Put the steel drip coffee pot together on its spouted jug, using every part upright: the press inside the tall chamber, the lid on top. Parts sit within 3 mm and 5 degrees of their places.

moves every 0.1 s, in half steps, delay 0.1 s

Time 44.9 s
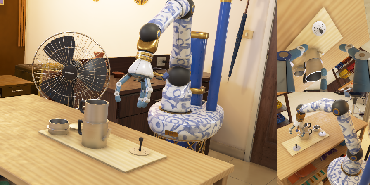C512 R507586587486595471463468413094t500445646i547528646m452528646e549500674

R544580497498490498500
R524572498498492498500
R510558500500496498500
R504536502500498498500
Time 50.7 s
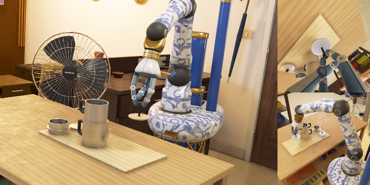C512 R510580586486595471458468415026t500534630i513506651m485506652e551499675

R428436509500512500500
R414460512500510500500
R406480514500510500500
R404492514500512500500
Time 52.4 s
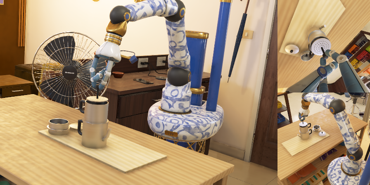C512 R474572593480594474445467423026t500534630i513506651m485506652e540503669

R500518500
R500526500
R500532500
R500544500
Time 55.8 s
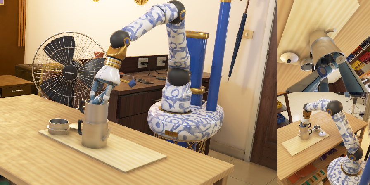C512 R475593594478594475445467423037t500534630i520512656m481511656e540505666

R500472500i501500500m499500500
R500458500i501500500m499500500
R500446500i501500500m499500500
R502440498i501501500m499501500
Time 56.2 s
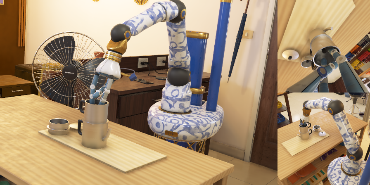C512 R475586594478594475445467423038t500534630i521512656m480511656e540504667

R502444500i501501500m499501500
R500466500i501501500m499501500
R498488500i501501500
Ri501500500m499500500
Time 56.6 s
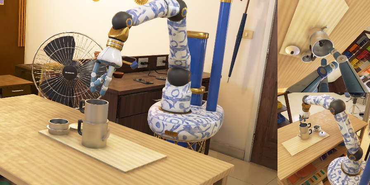C512 R475576594478594475445467423039t500534630i522513656m479512656e541503670

Ri501500500
Rt500499501i502501500m498501500
Rt500485512i508505501m491505501
Rt500454524i522513499m475514499
Rt500424524i534520496m462522495
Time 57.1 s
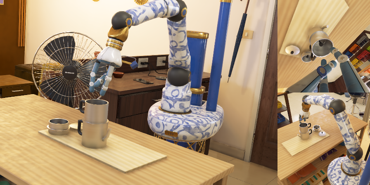C512 R475576594478594475445467423041t500526636i527516656m475515656e541503669

Rt500403506i535520493m461523492
Rt500426495m474515493
Rt500457489i519511492m483510493
Rt500484494i511506495
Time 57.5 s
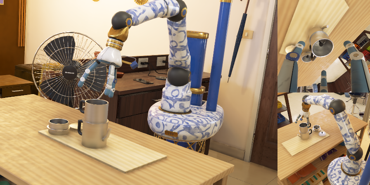C512 R475576594478594475445467423130t500427651i562536651m435537650e541503669

Rt500494497
R498500502t500504499i501500499m500500499
R480496510502496498500t500513500i494496500m506496500
R460492521504494498500t500516500i490494500m510494500
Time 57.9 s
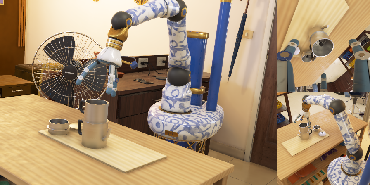C512 R474576594479594475445467423142t500421647i569540647m430540647e541503669

R437504531508492498500i491495500m510494500
R419516540510490498500t500506499i491495499m509495499
R409526544510490496500t500503500i491495500m509495500
R409534548510490496500t500503500i491495500m508495500
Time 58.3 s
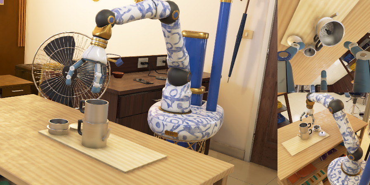C512 R460578602482596480450474418115t500436647i557533647m443533647e533506667

R413546546510490498500t500504500i496498500m504498500
R421558540510490498500t500504500i501500500m501500500
R435572531512490496500t500500501i495497500m505497500
R450584525512490496500t500498500i499499500m501499500
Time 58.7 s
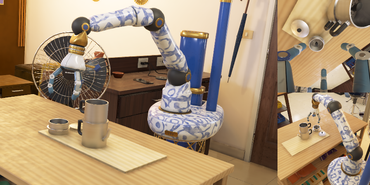C512 R442589612487598487456483412104t500440647i552530647m448530647e519515664

R470582517508490498500t500501500i500501500
R486570508506492500500t500506500i495498500m506497500
R496546502t500503500i500500499m500501500
R500526500t500503500i497498500m503498500
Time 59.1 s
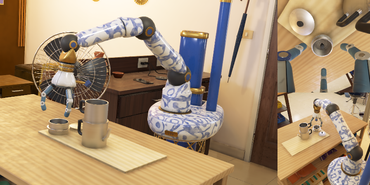C512 R436606615491599493462490408097t500442647i549529647m452528647e510525660

Rt500500499i502501500m497502500
hold
Rt500499500
R500500500
hold
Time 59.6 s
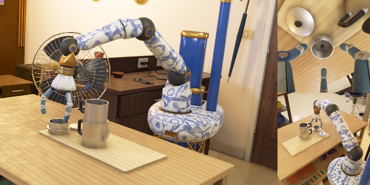C512 R436608615490599492462489408099t500442647i550529647m450529647e510525660

hold
R500516502t500506500i497498500m504498500
R502530504
R502532502i496498500m504497500
R500526500i496498500m504497500
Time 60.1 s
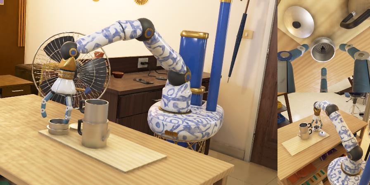C512 R436612616490599492462489408092t500447647i547527647m453528647e510526659

R500520500i496498500m504497500
R500516500t500501500i496498500m504498500
Rt500503500i496498500m504498500
R500502500t500504500i496497500m504498500
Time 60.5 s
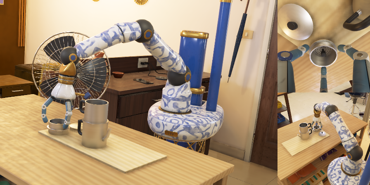C512 R436617616490599492462489408085t500448647i543525647m457525647e509527659

Rt500505500i496497500m504497500
Rt500505500i496497500m504497500
Rt500505500i496498500m504497500
Rt500505500i495498500m505498500
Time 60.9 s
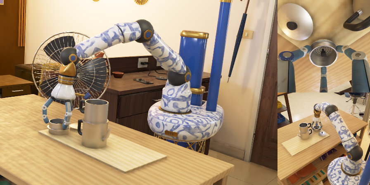C512 R436617616490599492462489408075t500454647i539522647m461522647e509528659

Rt500501500i499500500m501500500
Rt500504499i494497499m506497499
Rt500509498i488493497m512493497
Rt500512498i484491496m516491496
Ri485491496
Rt500511498
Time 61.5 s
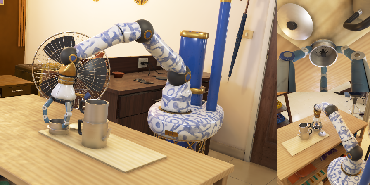C512 R436617616490599492462489408070t500456647i537521646m463521646e509528659

hold
Ri486492497
R500496502
R500474500500498500500
R502448500500496500500
R504424498500494500500
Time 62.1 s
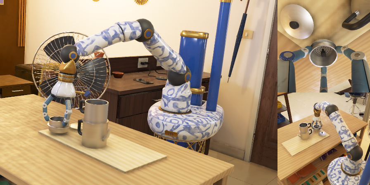C512 R436613616490599492463489408070t500456646i537521646m463521646e509527659

R506406496500490500500
R510400492500488500500
R516400490502488498500
R526402483502488498500
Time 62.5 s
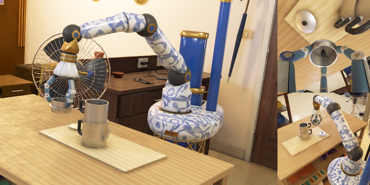C512 R438592614490599492469489405070t500456646i537521646m463521646e512521662

R536410475500488500500
R551420467500490500500
R565436459500490500500
R577460450500488500500e542484485
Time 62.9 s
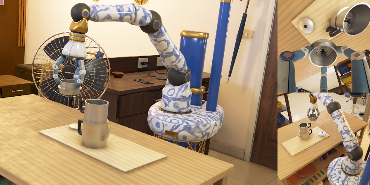C512 R447574608491599491477490403070t500456646i537521646m463521646e516518663

R583480446500488498500m514491497e544486483
R585494444500488498500
R581504450500490500500
R563512461500492500500
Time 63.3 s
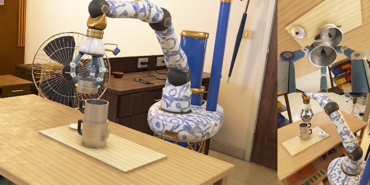C512 R465570596492599490486489402070t500456647i537521646m463521646e526514660

R541520473500494498500
R520522488500496498500
R506514496
R500506502
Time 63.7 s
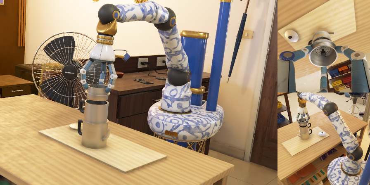C512 R473574591493599490490490401070t500456647i537521646m463521646e530513659

R500502502
hold
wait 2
R498500500
R498504500
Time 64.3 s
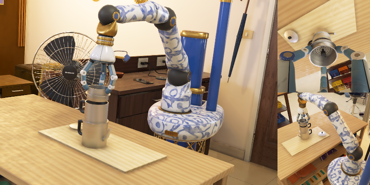C512 R473575591493599490490489401070t500456647i537521646m463521646e530513659

R498506502
R500508502
R500510500
R500510500
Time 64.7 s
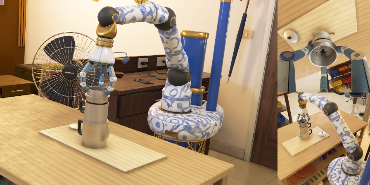C512 R473576591493599490490489401070t500456647i537521646m463521646e530513659

R500510500
R500508502
R500510502
R500510500
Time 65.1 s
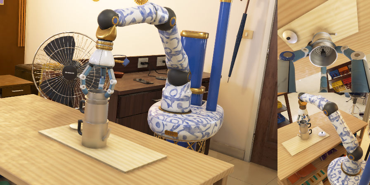C512 R473579591493599490490489401070t500456647i537521646m463521646e530513659

R500510500
R500510500
R500510500
R500510502
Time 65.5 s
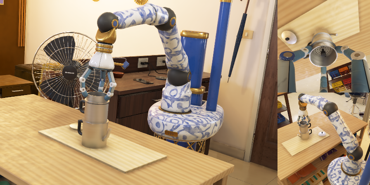C512 R473581591493599490490489401070t500456647i537521646m463521646e530513658

R500506502
R500498500
hold
R500500500
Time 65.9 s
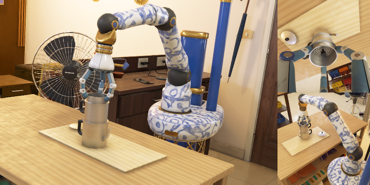C512 R473582591493599490490490401070t500456646i537521646m463521646e530513658

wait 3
Rt500510498i487493497m512491497
R500502500t500504499i494497499m506496499
Rt500499500i501500500m500501500
R500500500t500499500m499501500
R500498500t500499500i502501500m499501500
R500494500t500498500i502501500m498501500
R500482500t500496500i503502500m497502500
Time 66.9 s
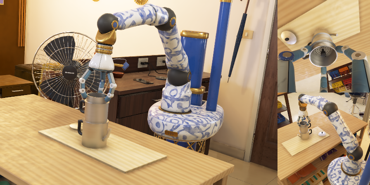C512 R473582591493599490490490401074t500454646i539522646m461522647e530513658

R500470502t500494500i506503500m494503500
R500460500t500496500i505503500m495503500
R500456500
R500472500
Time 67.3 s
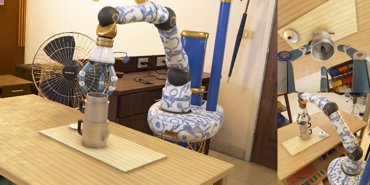C512 R473575591493599490490489401085t500449646i544525647m456525647e530513659

hold
hold
R500500500
R498498504t500503500i497499500m503499500
R490494518498506500500t500509500i493496500m507496500
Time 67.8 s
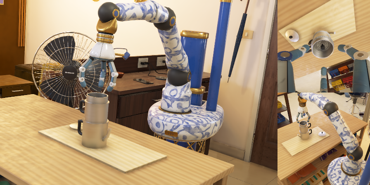C512 R473573591493599490490489401086t500449646i544526646m455526647e530513659

R483490538496514502500t500512500i490494500m510494500
R471496563494520502500t500512500i490494500m510494500
R464508581494526502500t500512500i490494500m510494500
R458518589494528504500t500512500i490494500m510494500
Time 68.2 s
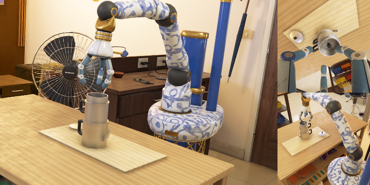C512 R469572600491599488481486403066t500460646i536521647m464521647e531508665

R458522591492530504500t500504500i496498500m504497500
R460532589492530504500t500504499i494497499m506497499
R462546583494528504500t500502500i498499500m502499500
R467562571494528502500t500503500i496498500m504498500
